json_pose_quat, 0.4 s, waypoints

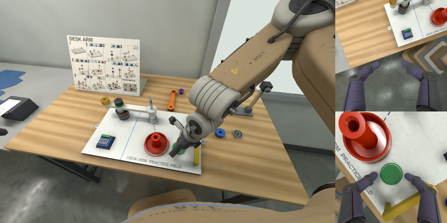R 305 -113 853, 20 13 -97, 54 -84 0, 62, tips 0 -40 146, 0 39 147. L 357 358 1078, 23 -19 -95, -64 -77 0, 50, tips 0 34 146, 0 -33 147. Base. Head -13 49. Camera 101 -15 1322, 64 -15 -75, -22 -98 0
{"right": {"position": [0.305, -0.113, 0.853], "rotation": [0.034, -0.953, -0.278, -0.116], "gripper": 0.062, "thumb": [0.000, -0.040, 0.146], "index": [0.000, 0.039, 0.147]}, "left": {"position": [0.357, 0.358, 1.078], "rotation": [0.051, 0.930, -0.335, 0.142], "gripper": 0.050, "thumb": [0.000, 0.034, 0.146], "index": [0.000, -0.033, 0.147]}, "base": [0.000, 0.000, 0.000], "head": [-0.222, 0.849]}

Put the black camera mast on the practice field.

{"right": {"position": [0.315, -0.142, 0.908], "rotation": [0.028, -0.964, -0.236, -0.117], "gripper": 0.061, "thumb": [0.000, -0.037, 0.146], "index": [0.000, 0.037, 0.147]}}
